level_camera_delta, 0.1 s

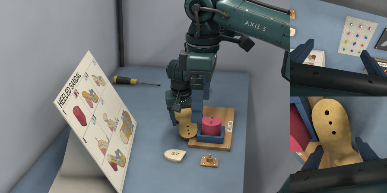R 129 645 1320, 17 94 29, -99 15 8, 76. L 110 375 840, 0 100 0, -24 0 -97, 110. Base. Camera 683, -1 39 92, 100 2 0

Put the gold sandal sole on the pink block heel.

R501506502 L500500500 B500500500
